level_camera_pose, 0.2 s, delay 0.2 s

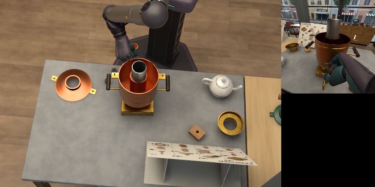R 35 1623 938, 55 82 -15, -11 -11 -99, 5, tips 15 32 124, 16 61 125, 7 43 70, -10 41 63, -22 40 56. Base. Camera 2571, 3 90 43, 100 -3 0
R509906484555582485489489401005t500500500i500500500m500500500r500500500l500500500 B500500500

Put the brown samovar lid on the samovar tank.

R508903485555582485489489401005m499500504r500500502l500500502
